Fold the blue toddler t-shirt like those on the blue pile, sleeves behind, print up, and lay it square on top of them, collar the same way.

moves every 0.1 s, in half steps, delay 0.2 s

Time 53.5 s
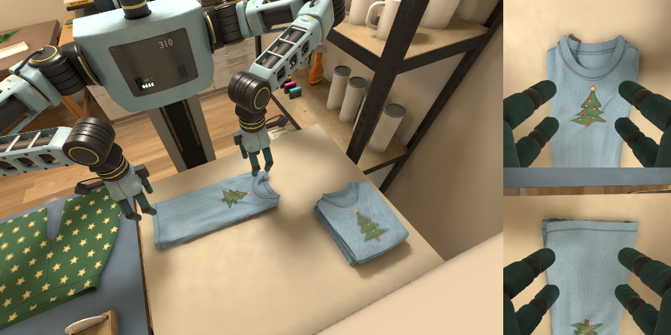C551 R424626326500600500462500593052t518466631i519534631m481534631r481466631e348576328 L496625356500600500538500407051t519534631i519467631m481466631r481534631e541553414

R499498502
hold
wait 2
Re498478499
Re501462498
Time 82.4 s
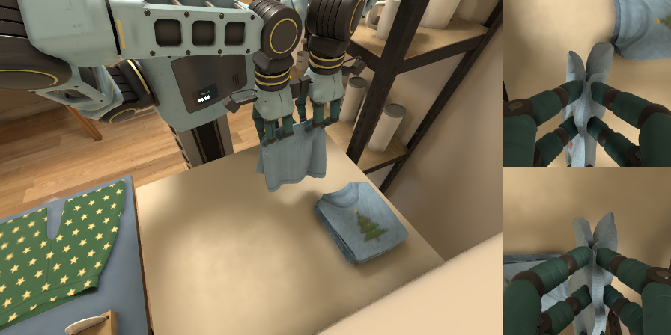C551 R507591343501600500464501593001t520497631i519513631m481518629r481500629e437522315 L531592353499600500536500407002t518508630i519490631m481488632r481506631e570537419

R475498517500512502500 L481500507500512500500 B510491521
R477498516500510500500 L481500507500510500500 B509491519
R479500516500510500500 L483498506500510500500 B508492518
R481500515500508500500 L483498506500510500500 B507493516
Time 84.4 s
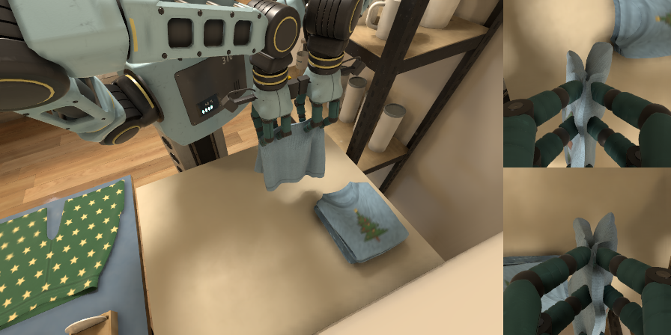C551 R506592344500600500465500594001t520497631i519513631m481518629r481500629e444519302 L530591353499600500534500406002t518508630i519490631m481488632r481506631e567537420

hold
hold
hold
hold
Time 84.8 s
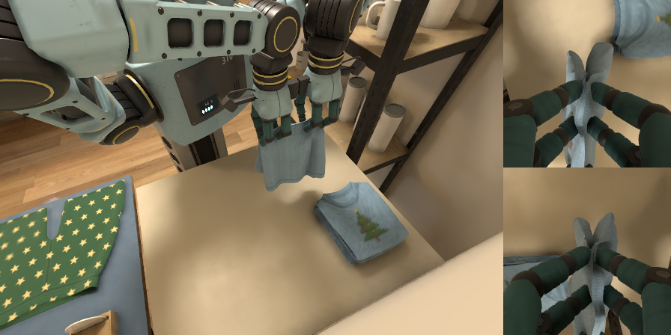C551 R506592344500600500465500594001t520497631i519513631m481518629r481500629e444519302 L530591353499600500534500406002t518508630i519490631m481488632r481506631e567537420

hold
hold
hold
hold
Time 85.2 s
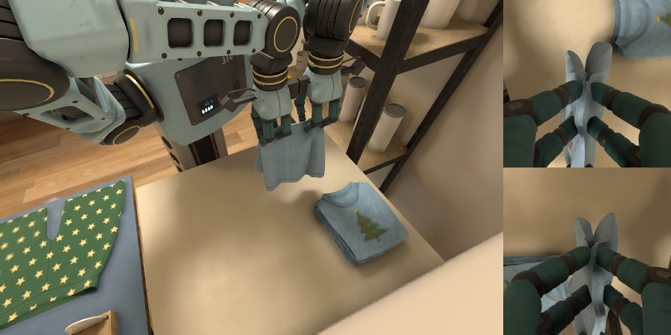C551 R506592344500600500465500594001t520497631i519513631m481518629r481500629e444519302 L530591353499600500534500406002t518508630i519490631m481488632r481506631e567537420

hold
Le494488501
L496500501500500500500e476460510
Le456432515
Le439416520
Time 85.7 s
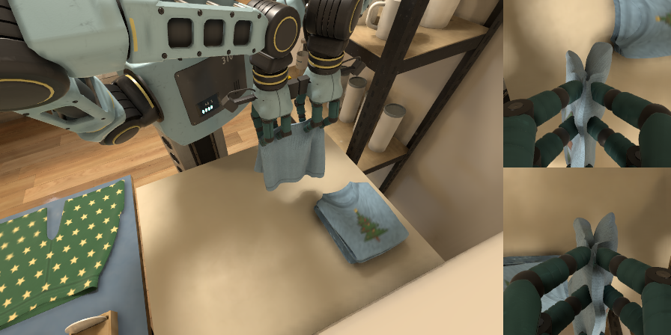C551 R506592344500600500465500594001t520497631i519513631m481518629r481500629e444519302 L530592353499600500534500406002t518508630i519490631m481488632r481506631e567537420

Le426410519
Le415412516
Le405414510
Le398422505
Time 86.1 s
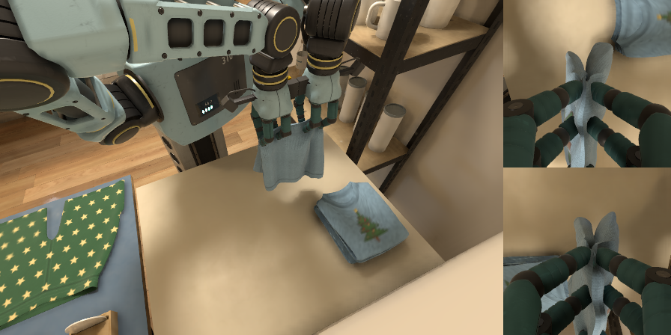C551 R506592344500600500465500594001t520497631i519513631m481518629r481500629e444519302 L530592353499600500534501406002t518508630i519490631m481488632r481506631e559525423

L502496501e412440502
Le442464500
hold
hold
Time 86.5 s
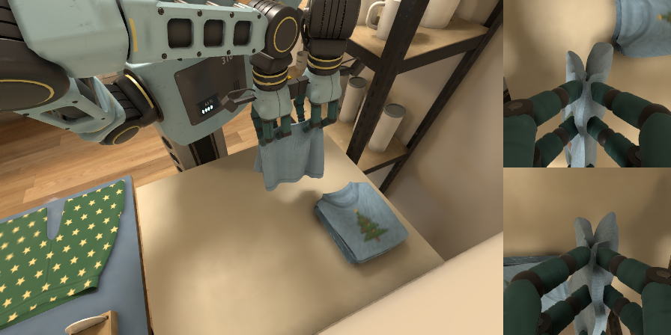C551 R506592344500600500465500594001t520497631i519513631m481518629r481500629e444519302 L530592353499600500534501406002t518508630i519490631m481488632r481506631e544512424

hold
hold
hold
hold
hold
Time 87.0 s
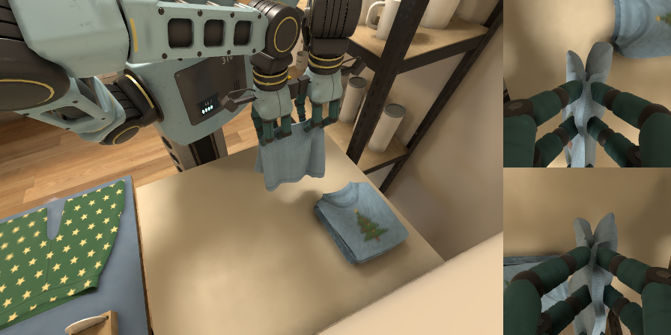C551 R506592344500600500465500594001t520497631i519513631m481518629r481500629e444519302 L530591353499600500534500406002t518508630i519490631m481488632r481506631e540510424

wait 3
R505500503502498501500 L506500500502498500500
R513500503505498503500 L515500500504498499500e515510492
R523502502507498502500 L523502502506498500500e527516491
R532504502507498504500 L532504502509498502500e534522489
R538504503509498504500 L536504503511498503500e540526488
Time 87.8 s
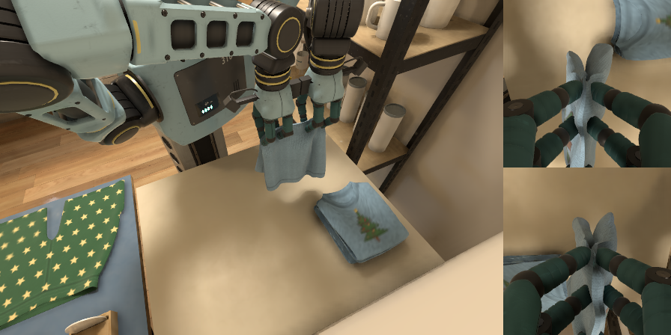C551 R507592344500600502465498594001t520497631i519513631m481518629r481500629e445519302 L532592353499600501535501406002t518508630i519490631m481488632r481506631e541511424

R540504504511500503500 L540504504511498503500e545532489
R544504503513500503500 L545504505513498503500e548538488
R546504503513500503500 L549504504514498505500t501473483e550542487
R550506504514498505500 L552506503514498505500e548544486
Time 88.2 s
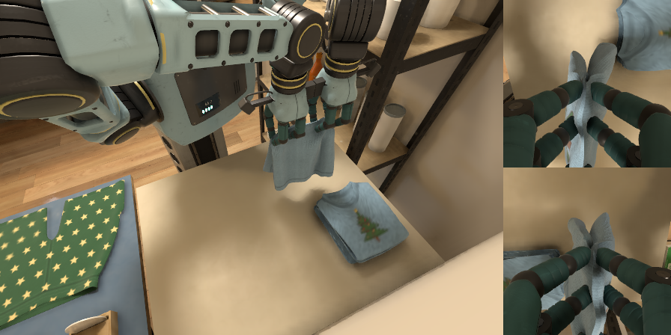C551 R513592344497600507465493593001t520497631i519513631m481518629r481500629e450522302 L538592353497600507535507407002t518508630i519490631m481488632r481505631e547515422

R550506504514498505500 L550506504514498505500e544542485
R536504503511498503500 L536504503e532532488
L519502503506500500500
hold
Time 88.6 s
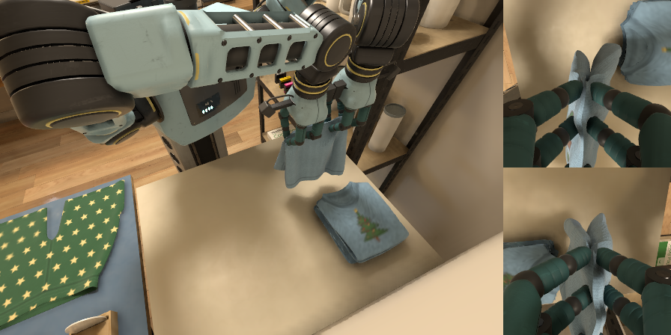C551 R522593345494599514465484592001t520497630i519513631m481518629r481500629e457526302 L546593354494599514536515408002t518508630i519490631m481488632r481505631e554521421

hold
hold
hold
R500500500
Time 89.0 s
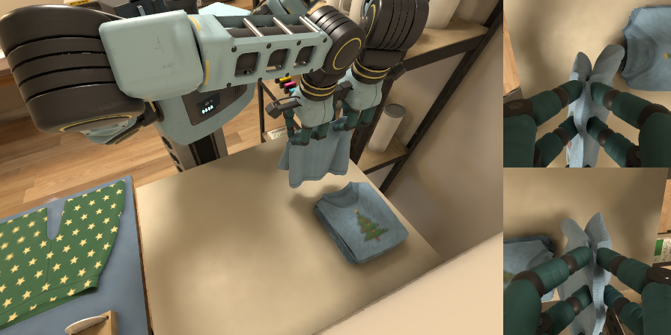C551 R523593345494598516464483592001t520497630i519513631m481518629r481500629e459527302 L547593354494599516535517408002t518508630i519490631m481488632r481505631e557523420

hold
hold
hold
hold
